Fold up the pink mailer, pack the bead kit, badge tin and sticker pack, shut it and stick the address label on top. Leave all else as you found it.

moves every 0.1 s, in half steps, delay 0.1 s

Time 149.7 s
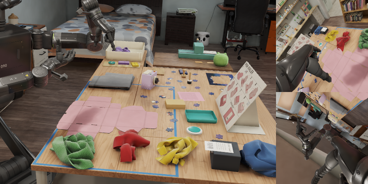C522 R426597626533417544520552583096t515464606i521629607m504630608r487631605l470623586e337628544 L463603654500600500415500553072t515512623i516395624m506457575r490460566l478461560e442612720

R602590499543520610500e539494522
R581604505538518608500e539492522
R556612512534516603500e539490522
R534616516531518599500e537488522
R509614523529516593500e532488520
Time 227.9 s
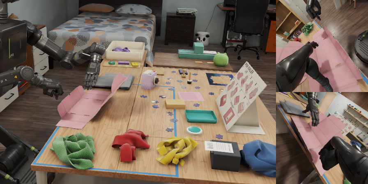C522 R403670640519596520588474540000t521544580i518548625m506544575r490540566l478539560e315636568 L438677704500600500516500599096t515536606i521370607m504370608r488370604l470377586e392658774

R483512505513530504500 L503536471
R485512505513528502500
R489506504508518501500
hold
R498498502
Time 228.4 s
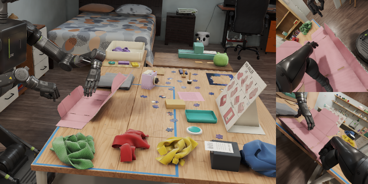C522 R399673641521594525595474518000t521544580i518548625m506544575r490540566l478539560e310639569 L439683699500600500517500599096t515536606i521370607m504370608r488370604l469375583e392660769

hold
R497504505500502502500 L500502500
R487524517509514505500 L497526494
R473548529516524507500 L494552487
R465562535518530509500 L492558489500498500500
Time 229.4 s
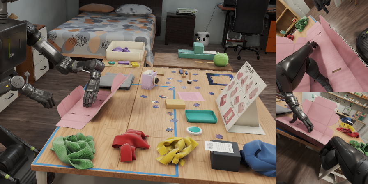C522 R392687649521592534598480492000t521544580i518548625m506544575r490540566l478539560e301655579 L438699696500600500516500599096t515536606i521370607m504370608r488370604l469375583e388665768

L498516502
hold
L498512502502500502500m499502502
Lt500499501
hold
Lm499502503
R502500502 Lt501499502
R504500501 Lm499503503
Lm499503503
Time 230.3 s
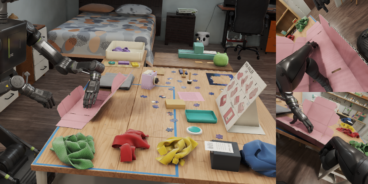C522 R392687649521592533598480492000t521544580i518548625m506544575r490540566l478539560e302655579 L438700696501600498516502599096t515537605i521370607m504369607r488370604l469375583e387666768

hold
Lt500499501
hold
R516500497500496500500 Lm499504503
R543502488498488500500
R564500485498480500500 Lm499504503
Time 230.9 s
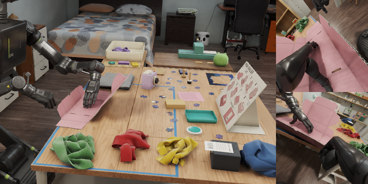C522 R394687648521592534598480494000t521544580i518548625m506544575r490540566l478539560e303656579 L438700696501600498516501599096t515537606i521370607m504369608r488370604l469375583e387666768

R577494488498476500500
R581488500498472500500 Lt500498501
R580486516498470500500i499501500 Lt500498502m499504504
R571490536498470498500
R557496557500472498500i499503501
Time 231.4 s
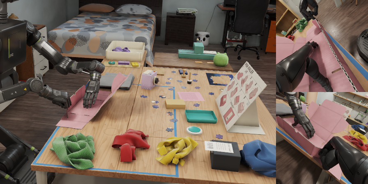C522 R414685648512593536596481518000t521544580i518545623m506544575r490540566l478539560e321653577 L438700696501600498516502599096t515537605i521370607m504369608r488370604l469375583e387666768

R535504569500480498500i499502501 Lm498505503
R513512575500486500500 Lt500498502
R490522571i499503501
R473528564500498500500
R470524548
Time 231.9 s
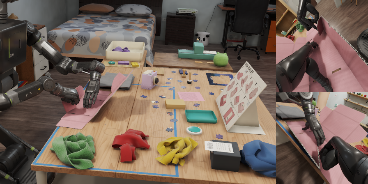C522 R418688666507593537593480532000t521544580i517548625m506544575r490540566l478539560e335660586 L438700696501600498516502599096t515537606i521370607m504369608r488370604l469375583e387666768

R482512526
R506490491
R529468458
R538450440i500499500 Lt500497503m499506503
R530444440502502500500i500498499
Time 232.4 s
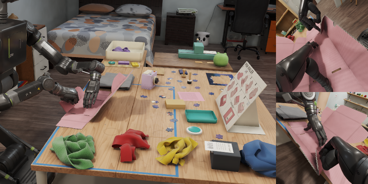C522 R418687665507593537593480532000t521544580i517550625m506544575r490540566l478539560e335662588 L438700696501600498517502599096t515537606i521370607m504369608r488370604l469375583e387666768

R520444444502508498500
R511450449503512495500
R508460454505518493500i500499500 Lm499506504
R509476458507524493500i500498500
R511490459508530490500i500499500
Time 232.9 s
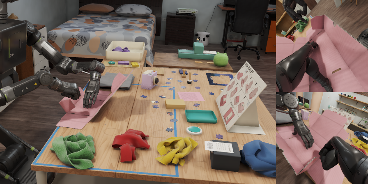C522 R423674651515591538595476521000t521544580i517548625m506544575r490540566l478539560e333653580 L438700696501600498516502599096t515537606i521370607m504369607r488370604l469375583e387666768

R515502459508534490500i500501500
R517508458508534488500i500501500
R521510460508532488500
R531512458508530490500 Lt500496503m498507505
R543514456507524493500i500502501e499522516
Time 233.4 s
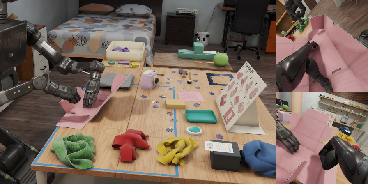C522 R428675640534586539594466491000t521544580i518545624m506544575r490540566l478539560e324658581 L438700696501600498516502599096t515537606i521370607m504369608r488370604l469375583e387666768

R559518453505518495500e517514513
R571522451501512496500e533506512
R581528453 Lm499507504
R586536458
R581544474500502500500
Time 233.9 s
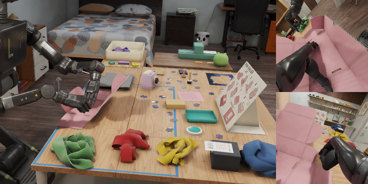C522 R446681628542583537591463479000t521544580i518547624m506544575r490540566l478539560e330661585 L438700696501600498517502599096t515537606i521370607m504369608r488370604l469375583e387666768

R572550493
R553548515
R532538531498498498500
R507522539495494497500 Lt499496504
R485498539495492495500
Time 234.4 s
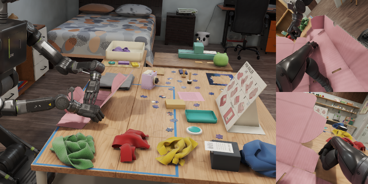C522 R460693629542583537591463480000t521544580i518547624m506544575r490540566l478539560e342664593 L438700696500600498516502599096t515537606i521370607m504369608r488370604l469375583e387666768

R464480539495488495500
R449468544493484493500
R445462546488480492500
R448464552488478490500
R462472560490478492500
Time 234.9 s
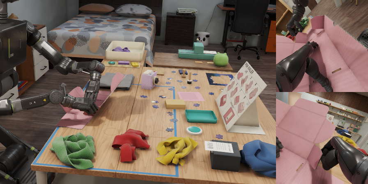C522 R450686639542583536590456495000t521544580i518547624m506544575r490540566l478539560e337664591 L438700696501600498516502599096t515537606i521370607m504369608r488370604l469375583e387666768

R476486571490480492500
R495500574493486493500i499500500
R511514575495490497500 Lt499496503m499507504
R528528564498494498500
R541538550i500501500
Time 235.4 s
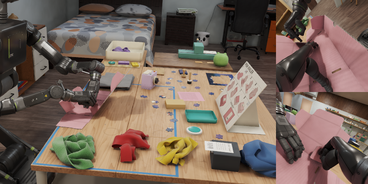C522 R447686657542583537587451510000t521544580i517547624m506544575r490540566l478539560e339667594 L438700696501600498516502599096t515537606i521370607m504369608r488370604l469375583e387666768

R536536532
R519518515
R493492493
R469464475i499503501
R458446459498500500500e471470442
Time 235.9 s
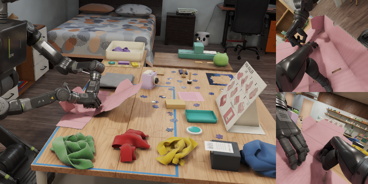C522 R451689662542583537586451511000t521544580i518545624m506544575r490540566l478539560e344670602 L438700696500600498516502599096t515537606i521370607m504369608r488370604l469375583e387666768

R459442454498498502500
R467442451496494503500
R469446449495492505500
R468454447491488506500
R466466445487484508500
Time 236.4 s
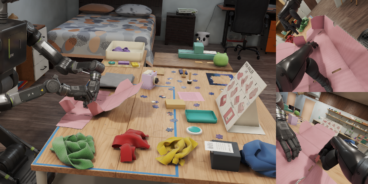C522 R441675649539585535587453516000t521544580i517547624m506544575r490540566l478539560e338658586 L438700696501600498516502599096t515537606i521370607m504369608r488370604l469375583e387666768

R463474442486480511500
R459484438482478513500
R455490439480476514500 Lt500495503
R454492437480474514500
R465494453486480511500
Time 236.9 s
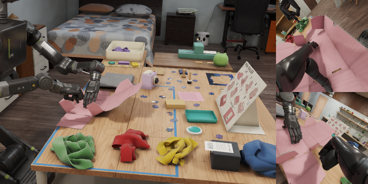C522 R430671633525593527586466539000t521544580i517547624m506544575r490540566l478539560e331637571 L438700696501600498516502599096t515537605i521370607m504370608r488370604l469375583e387666768

R482496479493490507500 Lt500496504
R495498497
hold
Lt500496503
Rt500501502i499504501
Rt499499517i498519504m500501511r500499505l500500501
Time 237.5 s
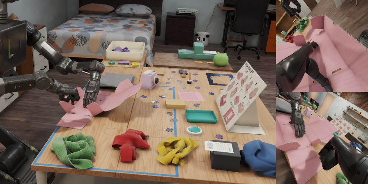C522 R426670628519595524584472546000t521544580i517547624m506544575r490540566l478539560e328632568 L438700696501600498516502599096t515537606i521370607m504370608r488370604l469375583e387666768

Rt497482538i499536505m499509532r499502527l501498514
Rt494454541i501549501m498538547r498529551l499510538
Rt495449526i504541498m498559538r498557550l494543547
Rt497460507i504526496m499553519r499558529l493564528
Rt499481498i503514496m500529503r500535507l496554505
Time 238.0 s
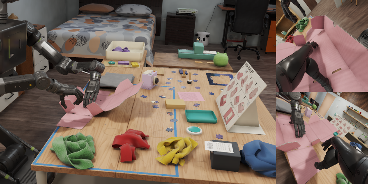C522 R426670628519595524584472546076t516500625i519596627m504587625r488577622l475561607e329632568 L438700696501600498516502599096t515537605i521370607m504370608r488370604l469375583e387666768

Ri502507498m500511499r500517498l500524495
Rr500510498l501508497
Rm500502500 Lt499496503
Lm500507503
Rl499503498
hold
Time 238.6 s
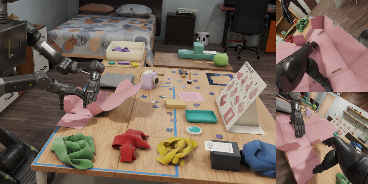C522 R426670628519595524584472546096t515488623i521606624m504607625r488606622l472602604e329632568 L438700696500600498516502599096t515537605i521370607m504370608r488370604l469375583e387666768

R493502497500490498500t500511501i500495501m500494500r500494500l500498501 Lm500507504
R482504491503476493500t500516501i500489501m500489500r500489500l500493504
R475508484505466491500t500516501i500488501m500488500r500488500l501492504
R473508483506462489500t500513500i500488500m500488500r500488500 Lt500496503m499507505
R473508483506462489500t500513500i500488500m500488500r500488500l500494503
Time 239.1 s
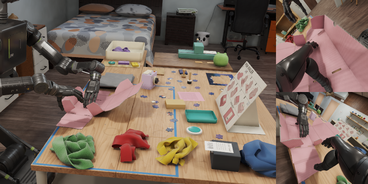C522 R423671626519594528576468557078t515502624i521595625m504597625r488596622l472598606e326632568 L438700696501600498516502599096t515537605i521370607m504370607r488370604l469375583e387666768

R473508484506462489500t500514500i500489500m500488500r500488500l500491503
R473508484506462489500t500507500i500488500m500488500r500488500l500486502
R473508484506462489500t500504500i500488500m500488500r500488500l500485501
R475508484506462489500t500502500i500495500m500495500r500495500l500489500
R475508484505462491500i500495500m500495500r500495500l500495500
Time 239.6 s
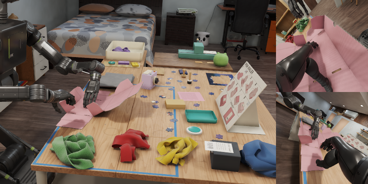C522 R415674621517590540548457576046t515517624i521577626m504579626r488578622l472581609e323636569 L438700696501600498516502599096t515537605i521370607m504370608r488370604l469375583e387666768

R475508484505462491500t500502500m500497500l500497500 Lt500497503
R473508484504462489500t500499500i500499500m500499500
R479506487505470491500t501508499i500495499m500497499
R491502494502484498500t500501500i500499500m500499500
Rt500505499i500497499m500498499
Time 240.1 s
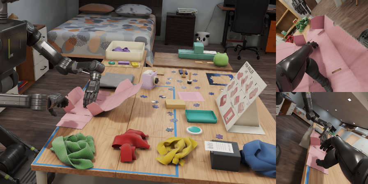C522 R408676617511587549517450585039t515519624i521573625m504574625r488573622l472575609e327641571 L438700696501600498516502599096t515537605i521370607m504370608r488370604l469375583e387666768

Rt499498500i500502500m500500501
hold
R491518504502500500500t500498501 L485514507
R473550509508500499500e478512502 L463514511
R469556510510500498500m500500499 L459514511
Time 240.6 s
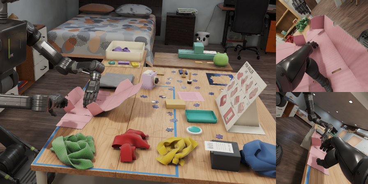C522 R408677617510586550516449585036t515521624i521572625m504573626r488573622l472575609e327641572 L437700696501600498516502599096t514537606i521370607m502370608r488370604l469375583e387666768

R481528505 L477514508m503507504
L495514505t505497502
Lm504507504
Lt505497502m504506504
Lt505497503m504506504
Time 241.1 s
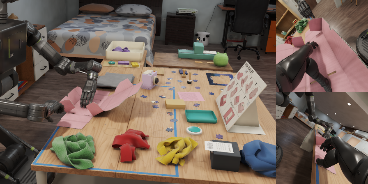C522 R404684618510584553515446582036t515521625i521572625m504573625r488573622l472575609e324643572 L434700696501600498516502599096t513536605i521370607m502370608r488370604l469375583e384668771

Lm504506504
Lt505498502m504506504
Lm504506504
Lm504506504
R498498502 Lm505506504
hold
Lt504499501
hold
R500500502
R503520506502500500500 Lt504499501
R506544511504502499500
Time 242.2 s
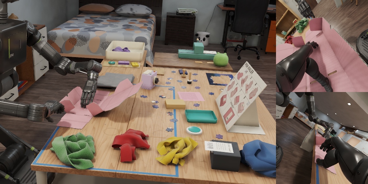C522 R404685618510584554515446582036t515521625i521572625m504573625r488573622l472575609e324643572 L434700696501600498516502599096t515536605i521370607m504370608r488370604l469375583e384668770

R506558513506502499500
R506554513 Lt502499501
R505534517504500499500 Lm502506503
R506510521506500499500 Lt501499501
R506498523506500497500
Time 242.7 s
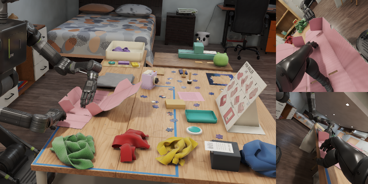C522 R405697622511581558516441579036t515521625i521572625m504573625r488573622l472575609e327651577 L434700696501600498516502599096t517537605i521370607m505370608r488370604l469375583e384668770

R506494523506500497500 Lm501506503
R505488515510500498500 Lt500499501m501505504
R505480507512500498500
R507478503514500498500e507502503 Lt500499501
R511478502515500495500e511504504
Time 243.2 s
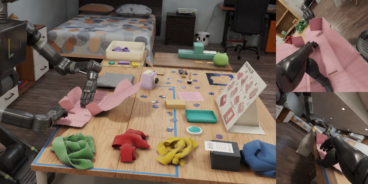C522 R407694626513576564514435574037t516520625i521572625m504573625r488573622l472575609e328654579 L433700696501600498516502599096t516537605i521370607m505370608r488370604l469375583e384668770

R515478503517500495500t498501499 Lt500499500
R517482505516500497500t496502499
R515486503510500498500 Lt500499500m501505503
R507494503t495504499
hold
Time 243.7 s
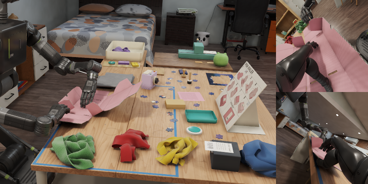C522 R410690627514567573513426566037t514521624i521572625m504573625r488573622l472575609e331655581 L433700696501600497516502599096t515537605i521370607m504370608r488370604l469375583e384668771

Lt499500500
Rt501499500i500498500m500498500r499497500l500497500
R498496498i500496500m500496500r499495500l500495500
R497496496498500500500t502498501r500495500l500495500
R497494494496500501500i500496500m500496500r500495500l500495500
R497494494i500496500m500496500r500495500l500495500 Lm501504503
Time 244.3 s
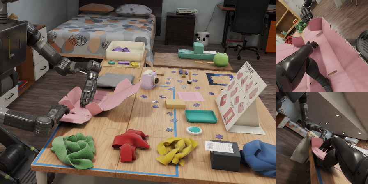C522 R410689626514567572513426566034t514520624i521569625m504569625r487569622l472571609e330655580 L433700696501600497516502599096t515537605i521370607m504370608r488370604l469375583e384668771

R495494495496500501500i500496500m500496500r500495500l500495500
R495496495i500496500m500496500r500495500l501495500
Ri500496500m500496500r500495500l501495500
Ri500496500m500496500r500495500l500495500
Ri500496500m500496500r500495500l500495500
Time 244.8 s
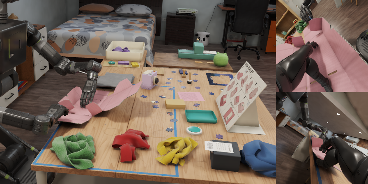C522 R409689624514569571513428568029t515519625i521563625m504564625r487561622l473563609e329654579 L433700696501600497516502599096t515537605i521370607m504370608r488370604l469375583e384668771

Ri500496500m500496500r500495500l500495500
Ri500496500m500496500r500495500l500495500
Ri500496500m500496500r500494500l500495500
Ri500496500m500495500l500496500 Lm501503504
Ri500496500m500495500
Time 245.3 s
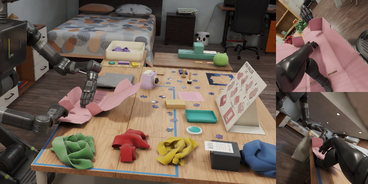C522 R409689624514569571513428568023t515519625i521557625m504557625r487554622l472556609e329654579 L433700696501600497516502599096t515537605i521370607m504370608r488370604l469375583e384668771

Ri500495500m500495500
Ri500495500m500496500
Rt501514498i500497498m500499499r500498500l500498500
Rt502528493i499491495m500497497
Rt504540485i499486491m501494495 Lm501503502
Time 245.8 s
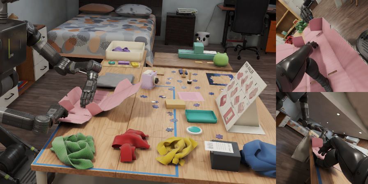C522 R409689624514569571513428568015t515521625i521551625m504551625r487551622l472553609e329654579 L433700696501600497516503599096t515537605i521370607m504370609r488370604l469375583e384668771

Rt504535484i499486492m501493496
Rt504532485i499482491m501491496r501493497l500499500
Ri501481491m500490496l500498500 Lt500500501
Ri500479490m500488495
Rt504533483i498480490
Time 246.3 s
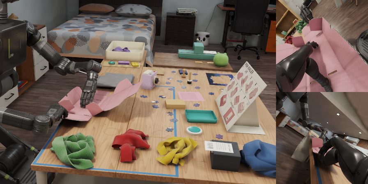C522 R409689624514569571513428568000t516536622i521548623m505549624r487549622l472551609e329654579 L433700696501600497516502599096t515537605i521370607m504370608r488370604l469375583e384668771

R500498502498500500500
hold
R501494506492500501500 Lt499499500m500503502
R503486518477500506500
R505480528465500508500
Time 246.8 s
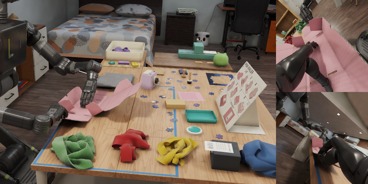C522 R409688625514570570512429569000t516535623i521547624m504548624r487547621l472549609e329653579 L433700696501600498516502599096t515537605i521370607m504370608r488370604l469375583e384668771

R506480535461500509500
R507484537461500509500 Lt500499500m501503503
R507486539461500507500
R507490541461502507500e525468492
R507494541461502509500e534472496
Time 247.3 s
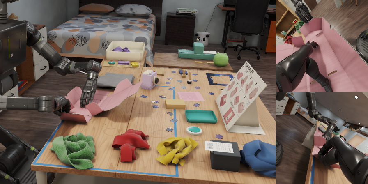C522 R410685631508590542516457589000t516535623i521547624m504547624r487547621l472549609e331645574 L433700696501600498516502599096t514537605i521370607m504370608r488370604l469375583e384668771

R510498543461500509500
R510504543463500509500
R510508543461500507500 Lt501500500
R507512541461502507500t504532484i498480489l501497499
R509516541461502509500
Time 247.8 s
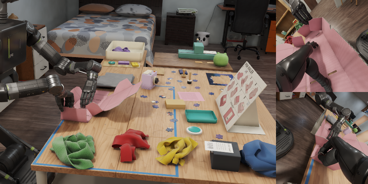C522 R411684639502600508518492598000t516536622i521547624m504548624r487548622l472550610e342640575 L433700696501600498516502599096t514537605i521370607m504369608r488370604l469375583e384668771

R509518539461502509500
R509500539468502506500 Lt501500500
R509460539484502503500
R510428547
R512424555t503533484l503495498 Lm501503504
